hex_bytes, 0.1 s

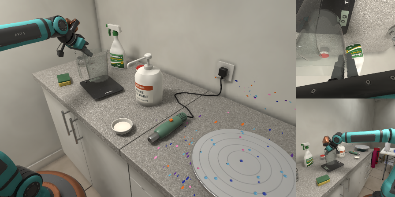R -316 401 1058, 41 76 51, -82 6 57, 8. Camera 575, -1 54 84, 100 2 0

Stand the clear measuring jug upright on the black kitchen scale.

82C7C481A81D803806F00
